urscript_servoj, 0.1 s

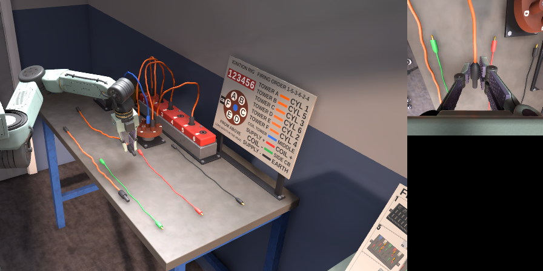R joints -70 101 76 125 -96 -97 32, 635 66 79, 15 12 -98, 99 2 15, 18. Torso joints 603. Base. Camera 139 -1203 909, 47 73 -50, 86 -51 7
servoj([-1.2221, 1.7569, 1.3177, 2.1848, -1.6798, -1.6870, 0.5643])
rq_move(216)
set_torso([0.603])
set_base([0.000, 0.000, 0.0000])

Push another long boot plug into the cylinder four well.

servoj([-1.2116, 1.8478, 1.2993, 2.2450, -1.5022, -1.6852, 0.5928])
rq_move(255)
